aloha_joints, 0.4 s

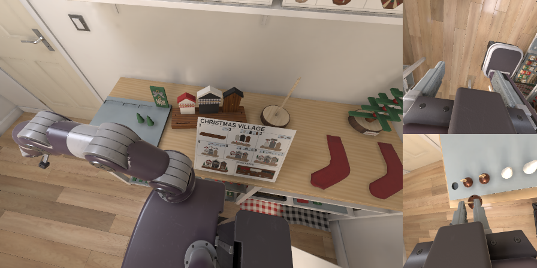R joints 3 49 28 57 -45 40 124, 606 -310 151, 22 -47 -85, -97 -2 -24, 17. L joints 48 19 22 106 0 33 -48, 296 458 208, 0 -1 -100, 0 -100 1, 94. Torso joints 751. Base. Head -80 59. Camera -55 -57 831, 9 -51 -85, -98 -17 0
[0.833, 0.329, 0.384, 1.858, 0.000, 0.571, -0.833, 1.00, 0.044, 0.854, 0.491, 0.990, -0.792, 0.701, 2.164, 0.18, 0.751, 0.000, 0.000, 0.000, -1.396, 1.029]

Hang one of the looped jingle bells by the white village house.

[0.839, 0.329, 0.385, 1.859, 0.002, 0.570, -0.841, 1.00, 0.042, 0.844, 0.497, 0.997, -0.796, 0.700, 2.172, 0.15, 0.751, 0.002, -0.001, 0.000, -1.396, 1.029]
